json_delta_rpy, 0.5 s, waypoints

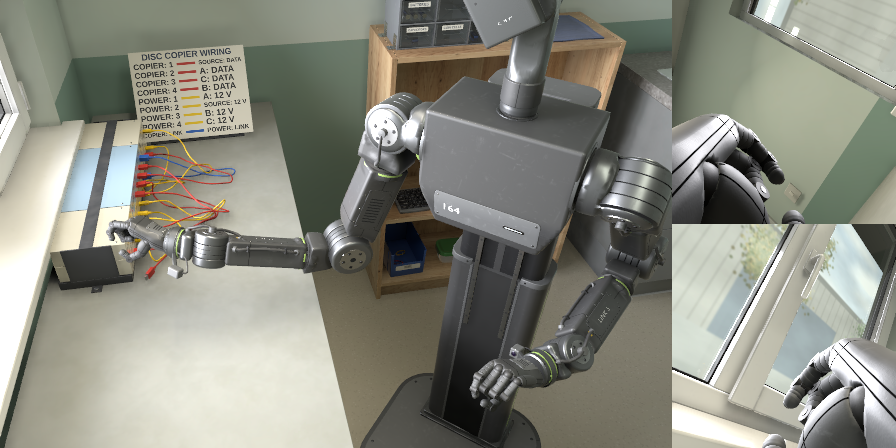R 428 -655 992, 45 -72 -53, 2 -58 81, 13, tips 14 21 90, 14 57 92, 6 37 62, -9 34 55, -18 32 51. L 337 105 934, 83 -27 -49, -37 40 -84, 13, tips 14 -21 90, 14 -57 92, 5 -36 62, -8 -34 56, -18 -33 50. Base. Camera 975 225 1783, -67 -42 -62, -54 84 1

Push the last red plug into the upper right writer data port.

{"right": {"position": {"x": -107.6, "y": -64.2, "z": -82.9}, "rotation": {"roll": 45.2, "pitch": -9.4, "yaw": -58.1}, "grip": 0.17, "index": {"index_x": -0.1, "index_y": 0.0, "index_z": 0.0}, "middle": {"middle_x": 0.0, "middle_y": 0.0, "middle_z": 0.1}, "ring": {"ring_x": -0.1, "ring_y": 0.1, "ring_z": -0.3}, "little": {"little_x": 0.2, "little_y": 0.0, "little_z": 0.1}}, "left": {"position": {"x": 0.1, "y": 0.1, "z": 0.0}, "rotation": {"roll": -0.1, "pitch": -0.1, "yaw": 0.0}, "thumb": {"thumb_x": -0.1, "thumb_y": 0.4, "thumb_z": 0.4}, "index": {"index_x": 0.2, "index_y": 0.0, "index_z": -0.2}, "middle": {"middle_x": 0.0, "middle_y": -0.1, "middle_z": 0.2}, "ring": {"ring_x": -0.1, "ring_y": -0.1, "ring_z": 0.0}, "little": {"little_x": 0.2, "little_y": 0.0, "little_z": 0.1}}, "base": {"forward": 0.1, "left": 0.2, "turn_left": 0.0}}
